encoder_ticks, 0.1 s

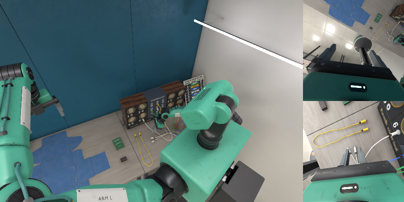R joints 28 47 -57 99 58 -53 -19, 535 -203 131, 23 40 -89, 86 -50 0, 26. L joints -18 137 33 87 134 -98 21, 528 398 780, 0 0 -100, 0 -100 0, 110. Torso joints 867. Base. Camera -34 391 1283, 50 -50 -70, -70 -71 1
2365,2577,1399,3178,2704,1447,1830,26,1844,3604,2424,3036,3571,936,2290,110,867,0,0,2048

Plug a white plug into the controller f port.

2371,2574,1387,3168,2702,1452,1840,26,1844,3604,2424,3035,3572,936,2289,110,867,0,0,2048
